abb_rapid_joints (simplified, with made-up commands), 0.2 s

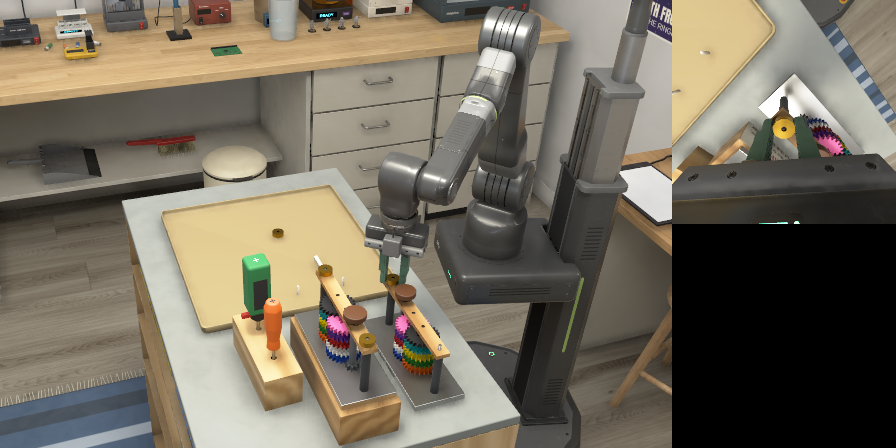R joints -55 29 81 1 70 170, 364 366 127, 0 0 -100, -91 41 0, 25. Torso joints 393. Base. Camera 657 1629 1084, -12 -83 -55, -99 12 3
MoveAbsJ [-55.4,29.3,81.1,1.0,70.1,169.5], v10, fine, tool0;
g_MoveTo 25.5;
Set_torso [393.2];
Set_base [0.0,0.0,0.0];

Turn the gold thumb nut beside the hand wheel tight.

MoveAbsJ [-55.3,29.3,81.0,1.0,70.2,169.0], v10, fine, tool0;
g_MoveTo 40.5;
Set_base [0.0,0.1,0.0];
